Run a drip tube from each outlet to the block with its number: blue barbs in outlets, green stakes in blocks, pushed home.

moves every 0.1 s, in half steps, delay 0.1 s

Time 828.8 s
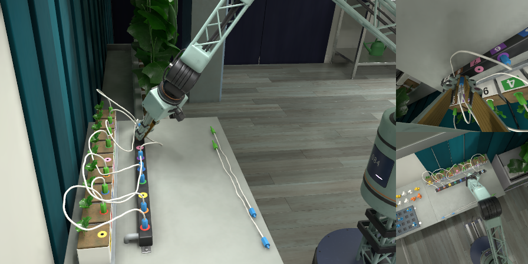C529 R454673555457583536436500423013e565512530

R502504500
R500500500500500498500
R500498500
hold
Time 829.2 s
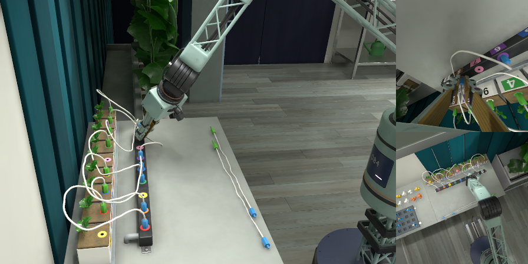C529 R454673555458583536436501423013e565511530

hold
hold
hold
R500498500502498501511
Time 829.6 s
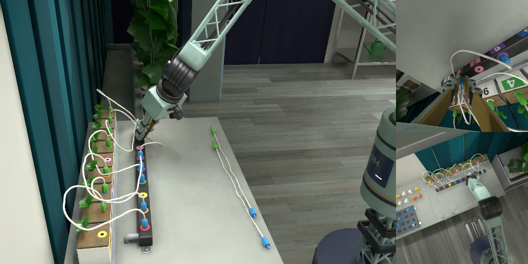C529 R454673555456582536436499423013e565511530

R500498500
R500498500500502498500
hold
hold
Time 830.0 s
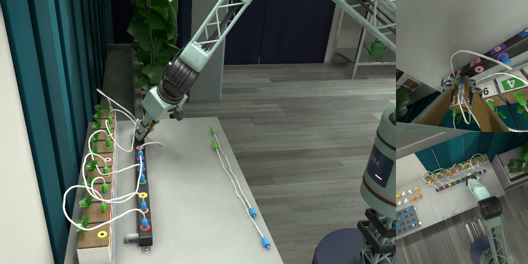C529 R454673555457582536436500423013e565511530

hold
hold
hold
hold
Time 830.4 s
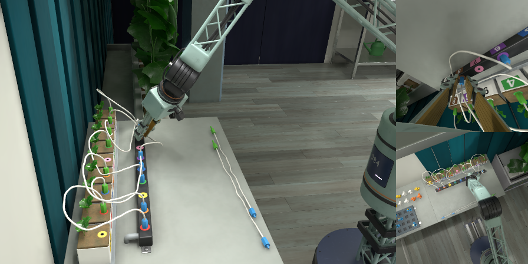C529 R454673555456582536436500423024e565511530

hold
R511484493
R523464484502496500500
R538432470513484493500
R548416463523470486500
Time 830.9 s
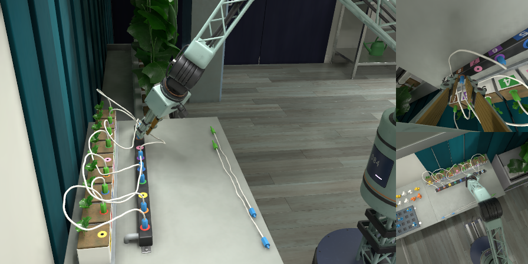C529 R458666552455582537440503420024e570505528

R558414461533460477500
R561426464538456472500
R561446470540458469500
R562460474539460467500
